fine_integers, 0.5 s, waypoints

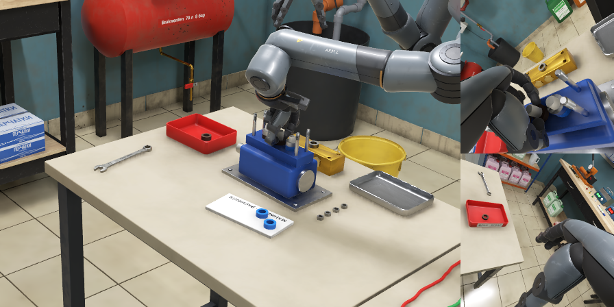R 480 -174 263, 0 0 -100, 100 0 0, 96, tips 17 -13 122, 29 106 123, 6 107 125, -18 107 121. L 535 216 105, 12 -7 -99, 45 89 -1, 10, tips 17 -27 108, 25 -62 109, 6 -44 68, -13 -41 60. Base. Camera 634 1745 787, 0 -90 -43, -100 -3 5
47990,-17446,26295,-22214,-22210,5,9600,1686,-1269,12194,2906,10595,12350,560,10699,12462,-1797,10678,12109,53532,21579,10455,6894,29304,-579,975,1715,-2704,10768,2535,-6237,10920,560,-4423,6815,-1330,-4086,6013,0,0,0

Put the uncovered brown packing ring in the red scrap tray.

48002,-17524,26270,-22214,-22211,3,9600,1682,-1267,12195,2905,10594,12350,560,10697,12462,-1797,10677,12109,53527,21601,11796,6894,29302,-587,648,1734,-2806,10742,2527,-5860,10739,560,-4421,6793,-1320,-4083,5998,-1,10,-2
